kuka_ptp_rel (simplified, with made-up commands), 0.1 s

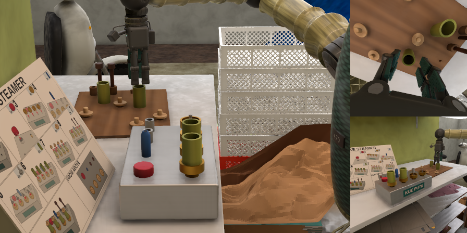R joints 146 77 43 115 -77 -94 31, 590 -493 102, 0 0 -100, 4 -100 0, 51. Torso joints 467. Camera 732 1112 581, -14 -92 -35, -99 16 -2

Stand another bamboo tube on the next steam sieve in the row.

PTP_REL {A1 -0.28, A2 0.17, A3 -0.32, A4 0.22, A5 -0.42, A6 0.50, A7 0.04}
